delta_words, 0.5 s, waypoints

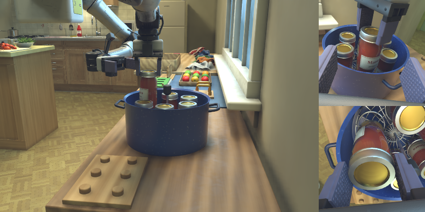R -37 156 947, 0 100 0, 100 0 -1, 58. L -128 148 1037, 74 0 -67, -67 0 -74, 86. Base. Camera 378, 0 28 96, 100 0 0

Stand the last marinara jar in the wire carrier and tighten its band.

R down 46 ccw 19 close 10 L right 0 B500500500
